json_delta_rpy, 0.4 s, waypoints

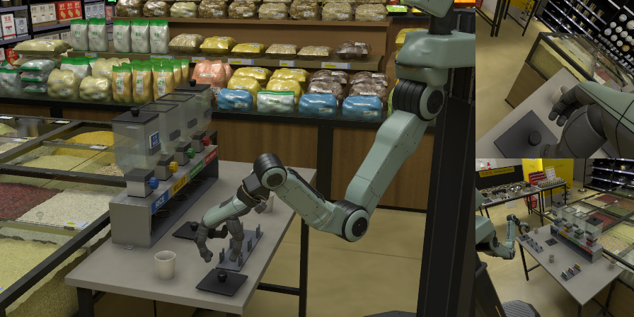R 706 129 800, 0 -1 -100, 91 -42 1, 44, tips 20 25 148, 30 88 150, 8 88 150, -13 48 80. Base. Camera 1031 1436 1512, -26 -91 -32, -96 28 -1

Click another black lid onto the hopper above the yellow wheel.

{"arm": {"position": {"x": 1.2, "y": 16.7, "z": -9.3}, "rotation": {"roll": 0.5, "pitch": 0.2, "yaw": 0.7}, "thumb": {"thumb_x": -0.6, "thumb_y": 0.7, "thumb_z": -0.2}, "index": {"index_x": 0.0, "index_y": 0.4, "index_z": 0.0}, "ring": {"ring_x": 0.0, "ring_y": 0.0, "ring_z": 0.1}}}
